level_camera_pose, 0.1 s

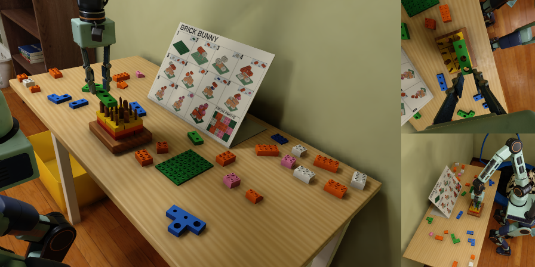R -264 388 845, -1 100 0, -80 -1 -60, 27. Base. Camera 539, 4 53 85, 100 -7 0
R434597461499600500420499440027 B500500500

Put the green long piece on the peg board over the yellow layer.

R433598461499600500423499436018
